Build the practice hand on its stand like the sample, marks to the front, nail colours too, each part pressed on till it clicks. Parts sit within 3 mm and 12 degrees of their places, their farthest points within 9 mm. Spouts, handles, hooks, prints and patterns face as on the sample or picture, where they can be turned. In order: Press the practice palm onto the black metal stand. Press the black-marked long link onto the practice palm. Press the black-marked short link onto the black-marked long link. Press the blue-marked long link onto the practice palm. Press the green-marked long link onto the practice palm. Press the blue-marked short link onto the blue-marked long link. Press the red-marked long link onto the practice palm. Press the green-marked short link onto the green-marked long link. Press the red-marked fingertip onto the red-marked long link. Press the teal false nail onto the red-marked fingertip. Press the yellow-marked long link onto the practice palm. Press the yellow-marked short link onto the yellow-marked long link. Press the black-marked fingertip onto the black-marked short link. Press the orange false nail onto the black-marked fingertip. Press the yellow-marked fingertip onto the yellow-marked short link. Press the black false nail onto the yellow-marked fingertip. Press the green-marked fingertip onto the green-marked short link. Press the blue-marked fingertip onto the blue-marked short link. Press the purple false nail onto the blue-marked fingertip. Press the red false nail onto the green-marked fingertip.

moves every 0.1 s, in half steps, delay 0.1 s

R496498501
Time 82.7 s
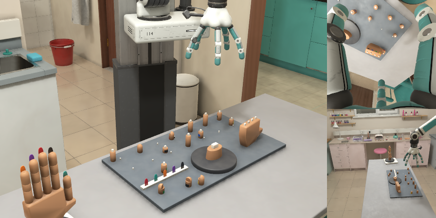C525 R542595561500600500595500532158t500410647i585472647m553573647r447573647l415472647e503478638

B501496500
B504486500
B507473500
B511461501
B514451501
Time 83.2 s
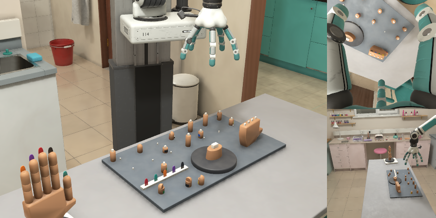C525 R533595555499600500595501532158t500410647i585472647m553573647r447573647l415472647e494478632

B516445501
B516442500
B516442500
R501498504 B515445501
B514452501
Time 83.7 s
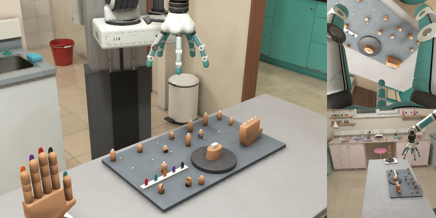C525 R506595537500600500595500532158t500410647i585472647m553573647r447573647l415472647e468478614

B511461500
B507472500
B504485500
hold
hold
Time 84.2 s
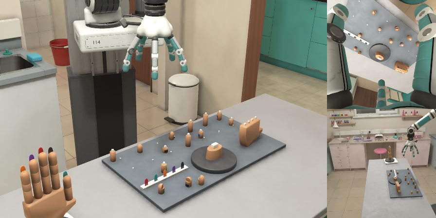C525 R495595529500600500595500532158t500410647i585472647m553573647r447573647l415472647e456478607

hold
hold
hold
B500500500
Ri505499498l495499498
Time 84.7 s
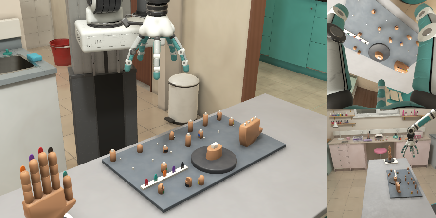C525 R496595530500600500595500532158t500410647i585472647m553573647r447573647l415472647e457478607

Ri513496493l487496493
Ri519494489l481494489
Ri518494489l482494489
Ri513496491l487496491
Ri510497492l490497492
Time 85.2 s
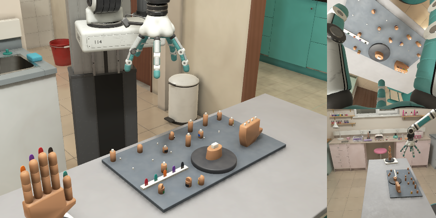C525 R496595530499600500595500532158t500410647i608465634m553573647r447573647l392465634e457478607

hold
Ri504499496l496499496
R496496501t500502500i503499497m499499500r501499500l497499497
R491490498499504498500t500505500m497496500r503496500
R479480493498512494500t500508500i501499499m495493500r505493500l499499499
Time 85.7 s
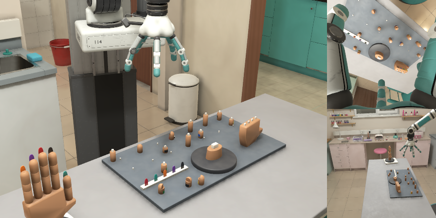C525 R495594529500600500595500531158t500412647i613464629m552571647r448571647l387464629e456478607

R455458481495528489500t500510500m494492500r506492500
R433440467492544486500t500510500m494492500r506492500
R413440456488558480500t500508500m494492500r506492500
R401454451484566480500t500506500m498497500r502497500
R399474449481570483500t500504500m498497500r502497500
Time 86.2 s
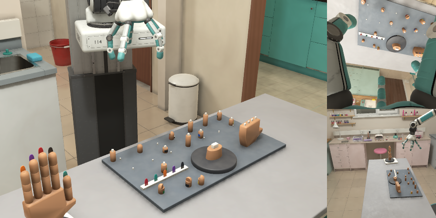C525 R477581519513598488598486488131t500427647i613463629m543559647r457559647l387463629e448475616

R401490449479570483500t500498500m498497500r502497500
R401498449476570488500t500514501i498501502m489485500r511485500l503501502
R403500450475570491500t500499500i500501500m500499500r500499500l500501500
R413500456476562494500t500500499i500500499m502502499r498502499l499500499
R428500464481552497500i501500499
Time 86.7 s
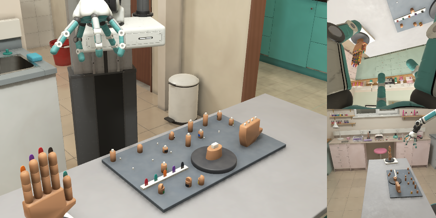C525 R451580505507591460570467436120t500430647i612464630m540554647r460554647l388464630e444474620

R454498476485534500500
R478500488492518502500
R491500496
hold
hold
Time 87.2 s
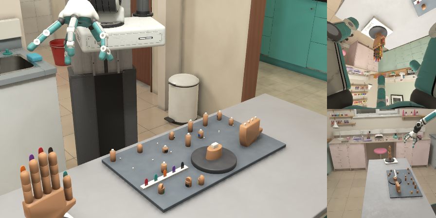C525 R444580501499588453558462428126t500429646i613464629m542557646r458557646l387463629e444474619

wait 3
R499498502
hold
R497498503
hold
hold
R507498504t500504500m498498500r502498500
R521498509502500499500t500507500m496495500r504495500
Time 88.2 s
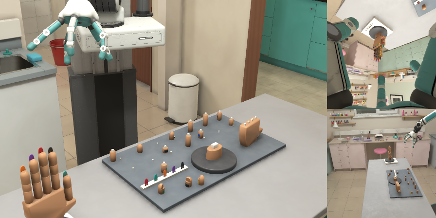C525 R444580501499588453558462428125t500429646i613464629m542557646r458557646l387463629e444474619

R550498517506498500500t500510500m494492500r506493500
R579498524508496500500t500510500m493491500r507491500
R602498530510494499500m493491500r507491500
R612498535512494499500t500504500m493491500r507490500
R616498536514494498500t500504500m493491500r507490500
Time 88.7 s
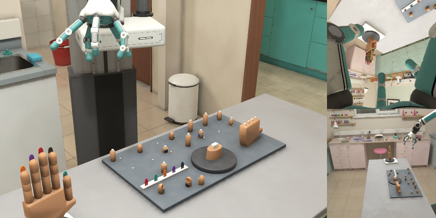C525 R464580507500591459560467427099t500442647i613464629m533546646r467546646l387463629e447474620

R615500534515494500500t500505500m493490500r507490500
R615504534513494501500t500508500m493490500r507491500
R615512534512494499500t500510500m494492500r506492500
R614534537514494498500t500511500m498496500r502496500
R614556537514494498500t500511500m498497500r502497500
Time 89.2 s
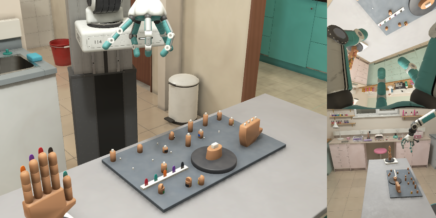C525 R496582517501596471564477427070t500452647i613464629m524533646r476533646l387463629e454476614

R615574534514494498500t500509498i498500502m495492498r505493498l502501502
R615582534515494500500t500501500i500499500m500500501r500500501l501500500
R614586535513494501500t500501501m500501501r500500501
R614586535512494499500t500500501i501500499l499499499
R614586535512494499500
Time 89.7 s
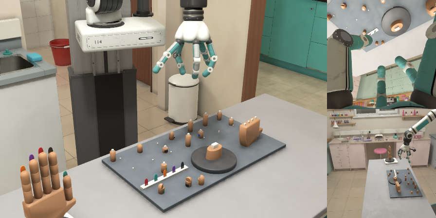C525 R529603526501599483568487428061t500460647i613463629m522531647r478531647l388464630e474485599

R614588535512494499500
R615588534515494500500
R613586533513494501500
R602578532512494499500
R589566529510496497500
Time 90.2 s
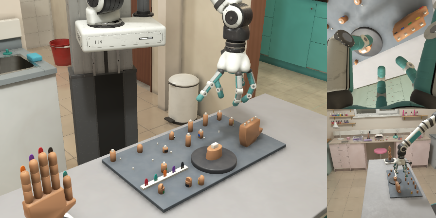C525 R560628536499600495572497431061t500461647i611464631m522531647r477531647l387463629e498506590

R559544519506496498500
R529524508504498499500
R507508502
R500500500
hold
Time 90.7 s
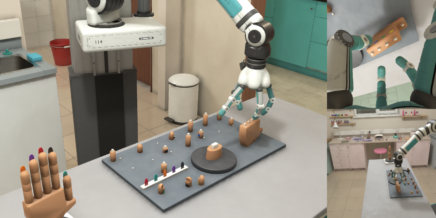C525 R572636539500600500573500432061t500461647i611464631m522531647r477531647l387463629e504514588

hold
hold
hold
R496496501
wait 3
R498504501t500504500m498496500r503497500
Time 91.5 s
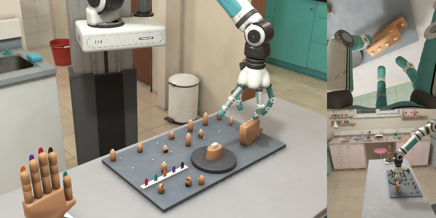C525 R572636539500600500573500432061t500461647i611464631m522531647r477531647l387463629e504514588

R501514502t500505500m497495500r503495500
R501526502t500505500r503495500
R501534502t500505500m497495500r503495500
R498540501t500505500m497495500r504495500
R498538501t500505500m497495500r504495500
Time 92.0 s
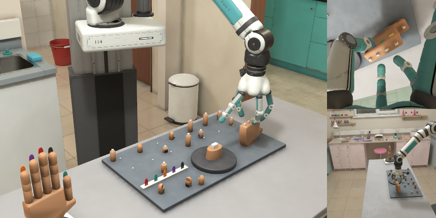C525 R573644539500600500573500432046t500469647i611464631m518525647r482525647l387463629e507519586

R496528501t500505500m496495500r504495500
R497518503t500505500m496495500r504495500
R497510503t500505500m496495500r504495500
R498504501t500505500m496495499r504495499
R498500501t500505500m499499499r501499499
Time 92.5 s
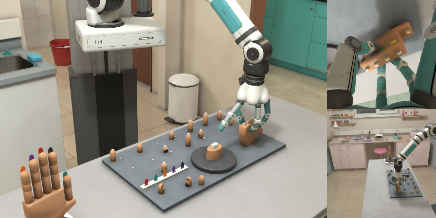C525 R573650539500600500573500432030t500477647i611464631m514519647r487518647l387463629e508522586

Rt500505500
Rt500507496i501500499m495493496r505493496l501501501
Rt500520487i498500501m487481488r513481488l505502505
Rt500531476i496501504m481472479r519472479l506502505
Rt500534473i494502505m481472477r519472477l506502505
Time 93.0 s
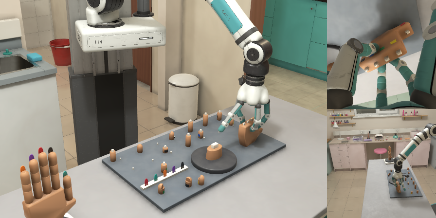C525 R573650539500600500573500432024t500480646i608465634m511516646r490516646l390464632e508522585

Ri495502504m482473478l506502505
Ri495502504l506502505
Ri494502504l506502505
R497494503m483473478r517472478l506502504
hold
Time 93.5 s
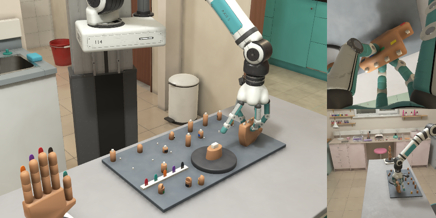C525 R573650539500600500573500432023t500480645i599468640m510517645r490516646l399467639e508522586

Ri496501503r516472478
Ri495501503l504501502
Ri497501502l505502503
R498492501i501500499m484472478l505502503
R498484501i500500499l505502502
